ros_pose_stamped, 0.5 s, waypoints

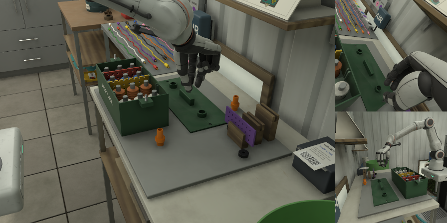R 696 43 169, 9 7 -99, 78 62 11, 13, tips 21 50 176, 34 84 178, 9 84 177, -14 57 94, -30 55 84. Base. Camera 321 -763 612, 30 80 -52, 94 -35 0
pose: {position: {x: 0.6964, y: 0.0434, z: 0.1687}, orientation: {x: 0.436, y: 0.898, z: 0.051, w: 0.026}}
gripper: {position: 0.0128}
thumb: {thumb_x: 0.0213, thumb_y: 0.0496, thumb_z: 0.1763}
index: {index_x: 0.0340, index_y: 0.0838, index_z: 0.1778}
middle: {middle_x: 0.0086, middle_y: 0.0835, middle_z: 0.1774}
ring: {ring_x: -0.0139, ring_y: 0.0569, ring_z: 0.0939}
little: {little_x: -0.0300, little_y: 0.0551, little_z: 0.0843}
base: {forward: 0.0000, left: 0.0000, turn_left: 0.000}

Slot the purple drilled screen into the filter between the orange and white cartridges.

pose: {position: {x: 0.7980, y: -0.0941, z: 0.1305}, orientation: {x: 0.687, y: 0.724, z: 0.040, w: 0.046}}
gripper: {position: 0.0130}
thumb: {thumb_x: 0.0207, thumb_y: 0.0493, thumb_z: 0.1764}
index: {index_x: 0.0341, index_y: 0.0839, index_z: 0.1778}
middle: {middle_x: 0.0086, middle_y: 0.0838, middle_z: 0.1774}
ring: {ring_x: -0.0139, ring_y: 0.0568, ring_z: 0.0939}
little: {little_x: -0.0296, little_y: 0.0552, little_z: 0.0844}
base: {forward: -0.0001, left: 0.0000, turn_left: 0.000}
